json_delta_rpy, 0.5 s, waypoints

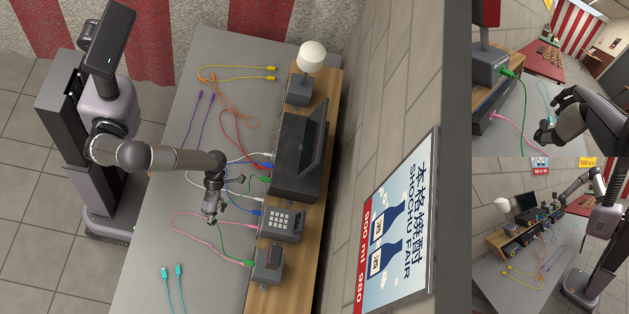R 477 -261 270, 38 -17 -91, -32 -95 4, 18, tips 14 18 91, 14 61 92, 5 37 62, -9 34 56. Base. Camera 524 -758 1816, -2 42 -91, 98 20 7

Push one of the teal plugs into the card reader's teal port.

{"arm": {"position": {"x": -43.2, "y": -86.7, "z": -36.0}, "rotation": {"roll": -2.7, "pitch": -2.0, "yaw": 40.9}, "grip": 0.23, "thumb": {"thumb_x": 0.1, "thumb_y": -0.1, "thumb_z": 0.0}, "index": {"index_x": 0.1, "index_y": 0.4, "index_z": 0.0}, "middle": {"middle_x": 0.0, "middle_y": -0.3, "middle_z": -0.3}, "ring": {"ring_x": 0.0, "ring_y": 0.0, "ring_z": -0.2}}, "base": {"forward": -0.1, "left": 0.0, "turn_left": 0.0}}
